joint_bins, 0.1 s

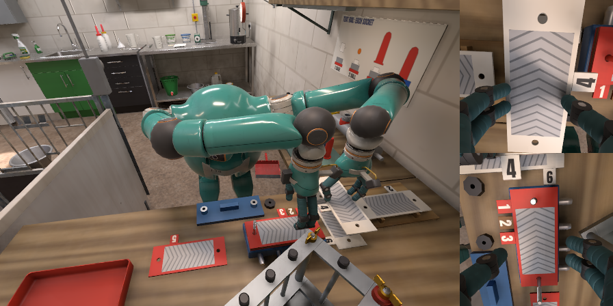R joints 139 18 -75 61 -73 99 -105, 488 139 124, -1 0 -100, 100 -1 -1, 68, tips 0 -43 145, 12 42 146, -12 42 147. L joints 134 95 -89 117 -69 92 -40, 440 296 90, -1 1 -100, -1 -100 -1, 58, tips 0 38 145, 12 -38 147, -12 -38 147. Torso joints 355. Base. Camera 797 -46 552, -80 8 -60, 13 99 -5

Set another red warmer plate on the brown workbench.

128 128 128 128 128 128 128 138 128 128 128 128 128 128 128 128 128 126 128 128 129 127 126 129 88 128 128 128 128 128 128 128 128 128 128 128 128 128
